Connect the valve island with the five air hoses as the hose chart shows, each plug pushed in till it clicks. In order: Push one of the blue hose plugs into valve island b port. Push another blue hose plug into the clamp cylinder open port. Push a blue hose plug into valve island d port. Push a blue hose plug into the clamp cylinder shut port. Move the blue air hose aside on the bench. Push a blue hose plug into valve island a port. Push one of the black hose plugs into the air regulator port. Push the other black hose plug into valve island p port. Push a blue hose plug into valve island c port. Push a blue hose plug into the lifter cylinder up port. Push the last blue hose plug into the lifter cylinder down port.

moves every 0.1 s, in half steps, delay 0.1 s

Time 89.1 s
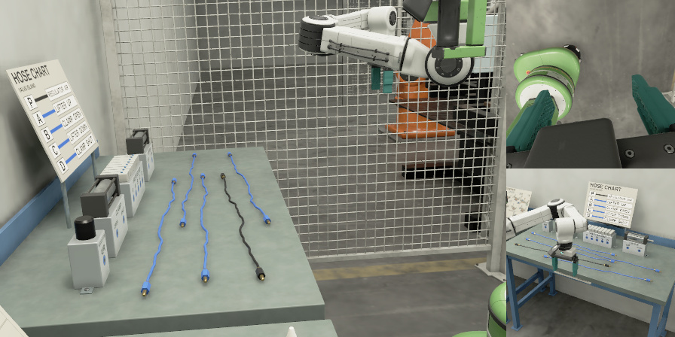C516 R607558688500600500487500599094e547509633

hold
B502499500
B506497500
B512494500
B518491500
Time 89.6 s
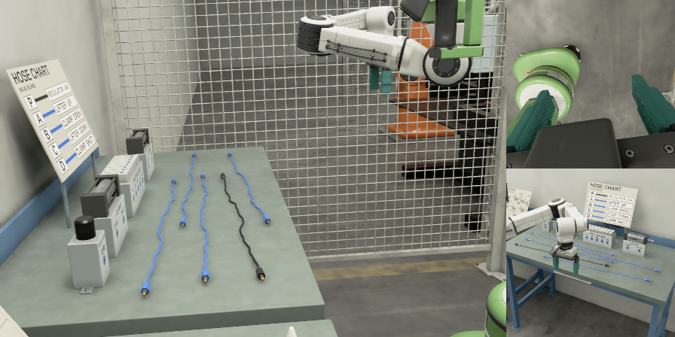C516 R604558689500600500487500599094e543509634

B523489500
B528487500
B532484499
B535482499
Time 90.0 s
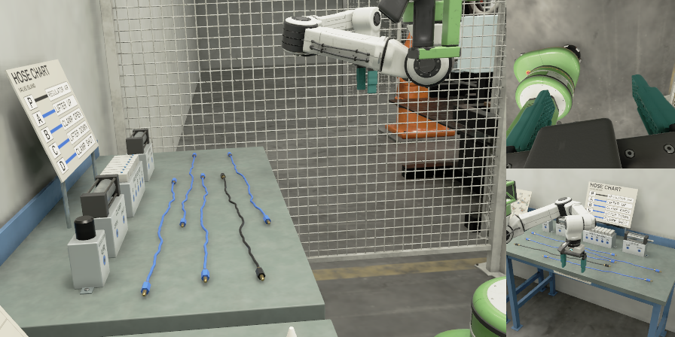C516 R591558694500600500487500599094e531508638

B538482500
B539482500
B539481500
B538481500
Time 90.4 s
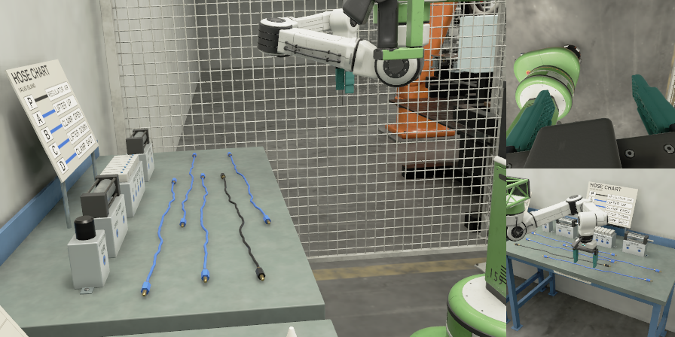C516 R573558700500600500487500599094e513509644

B537482499
B534484499
B530486500
B525488500
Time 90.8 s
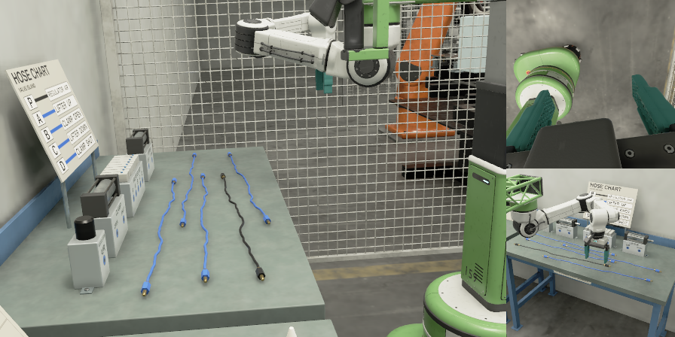C516 R558558705500600500487500599094e497509650

B520490500
B515492500
B509496500
hold
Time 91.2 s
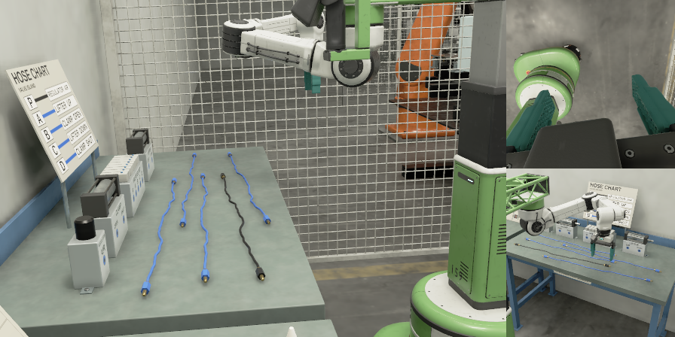C516 R550559708500600500487500599094e490509652

hold
hold
hold
hold
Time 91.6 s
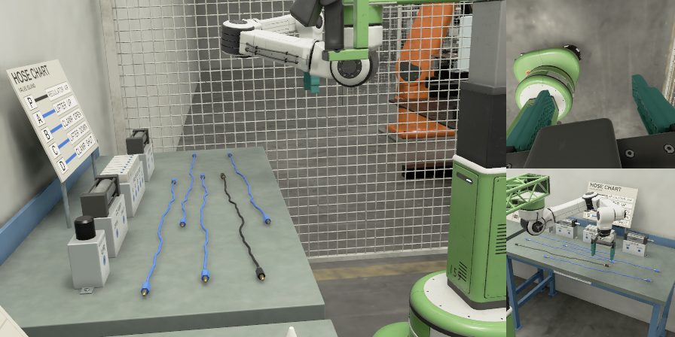C516 R550558707500600500487500599094e490509652

R469516490499512502460
R437534477500522504460
R416546470500530504460
R414548469502536505500e462530427
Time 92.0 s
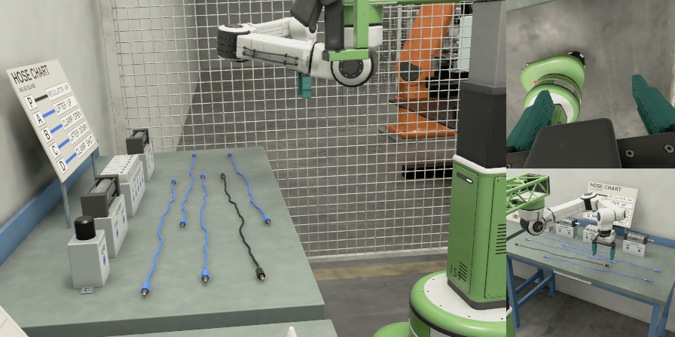C516 R540564703498600500501500600086e485513643

R413546471501538507460
R418544471501538507460
R421542473501538507464
R423540474502538505500
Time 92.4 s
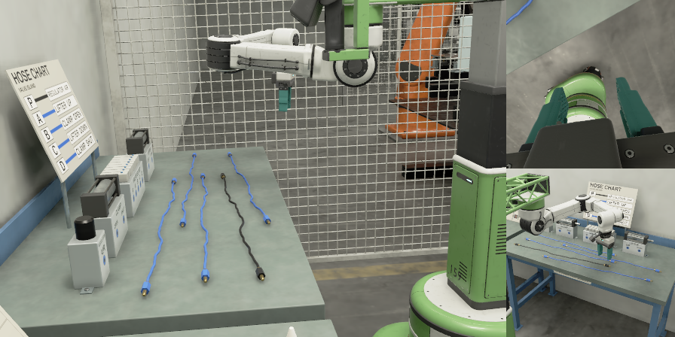C516 R522574697493600502529500596050e479520628

R427540476502538505500e485520435
R427540476503538506500e487516429
R428538477503538506500
R429538475503538506500
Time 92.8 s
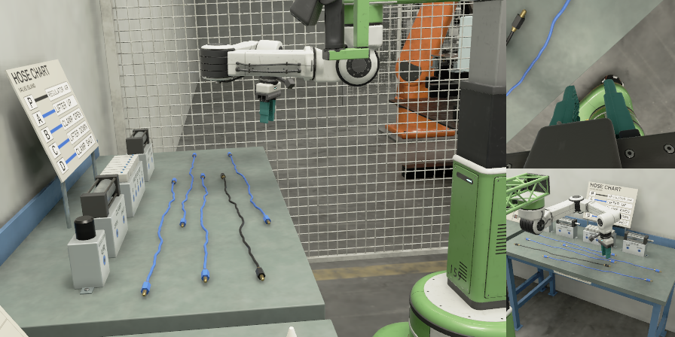C516 R506583692491599506554500584032e476524614

R430538478504538505500
R428536477504538505500
R428538477504538505500e502522435
R428538477506538506500e505522437
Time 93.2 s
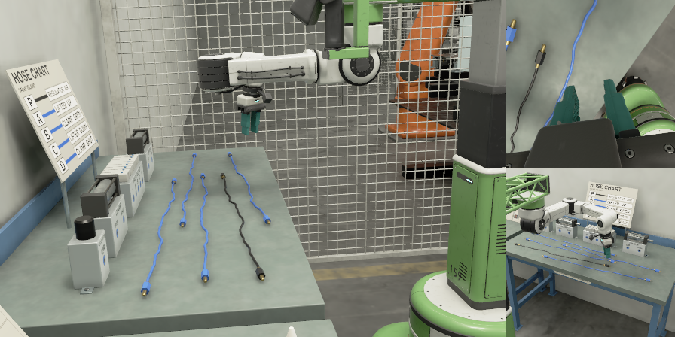C516 R491591686490599512575500566032e476530600

R429540475506538506500e507526438
R427540476507540504500e509526441
R425542475505540503500
R421542473505538503500
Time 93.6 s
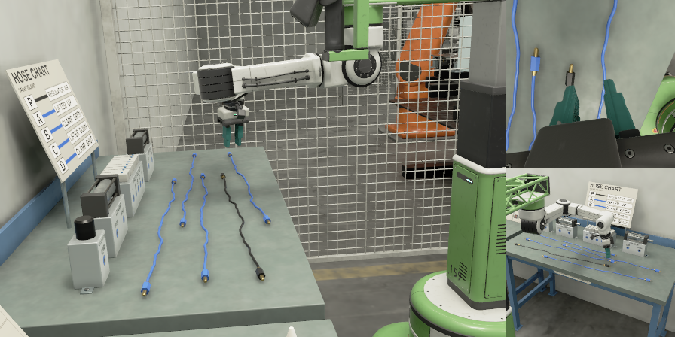C516 R476600681492598519591499541032e478536587

R420546472505538503500
R415548472505536503500
R423542474505532503500e511530476
R437534477506526501500e509524484
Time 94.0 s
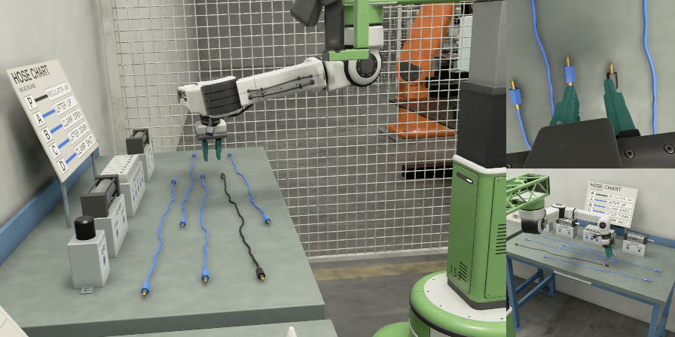C516 R459610675496597524599500517032e481544581

R464520487504514502500
hold
R500500500
hold
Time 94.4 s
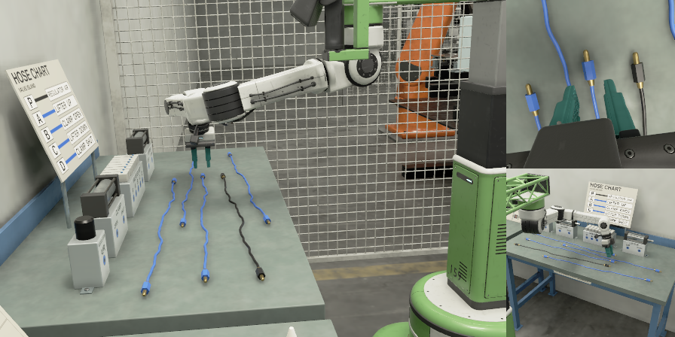C516 R454612673497597526599500510032e482546580

R500498500500500500500
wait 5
R499498502
hold
hold
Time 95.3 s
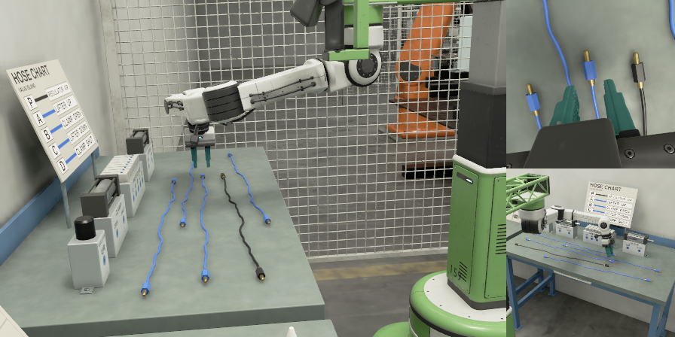C516 R454612673497597526599500510032e481546580

hold
R501516507
R500532513
R500542516500502500500
R500542513
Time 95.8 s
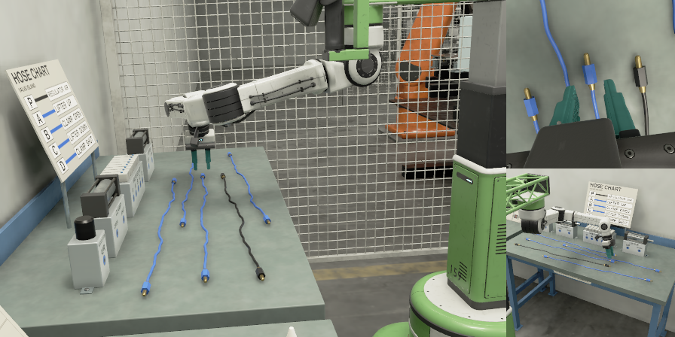C516 R454617675497597526599500510032e482549583

R499536511
R501526507
R500512504
hold
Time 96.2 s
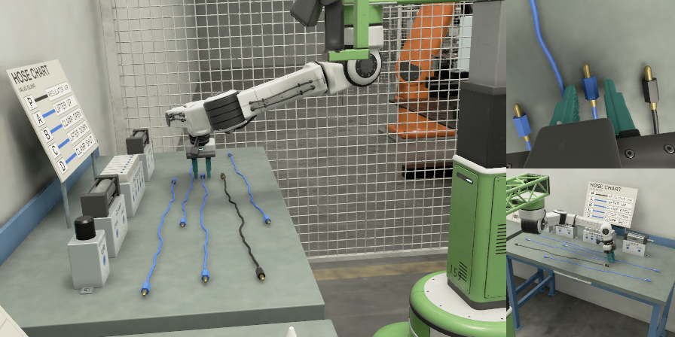C516 R454623677498597526600500509032e482553585

R500500500
R503500499500500500468
hold
R500498500
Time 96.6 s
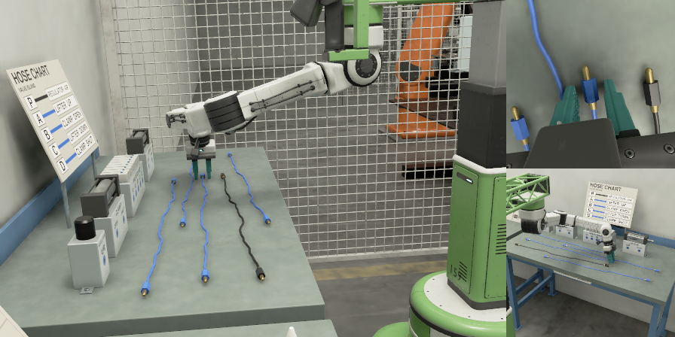C516 R454624677498597526600500509032e482553585

hold
hold
hold
hold
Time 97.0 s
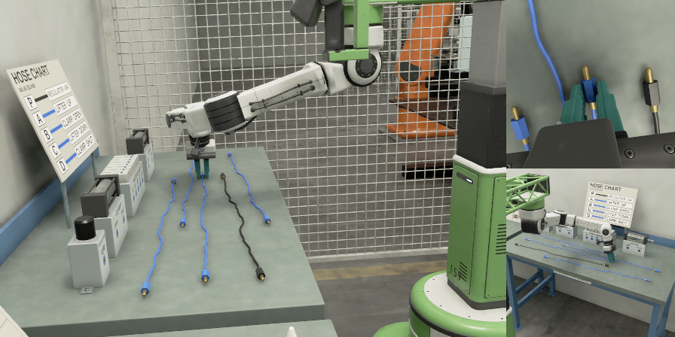C516 R454623677498597526600500510014e482553585

hold
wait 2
R500470491500492500500e497478489
R500442484500484500500e495462479
R496430475500474500500e497456473
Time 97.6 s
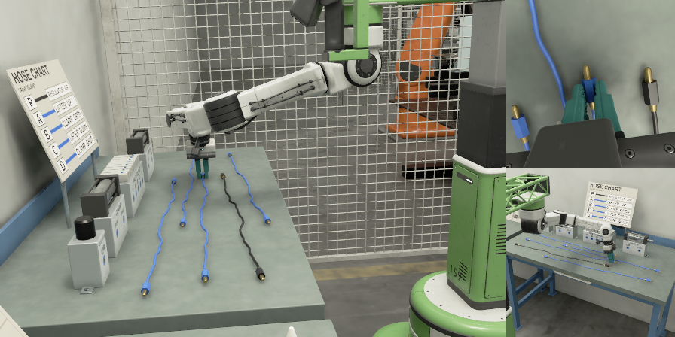C516 R453619676496597526599500514013e482549583

R494438469500466500500e500458466
R488448459500462500500
R483462452499462497500
R479476450499462497500
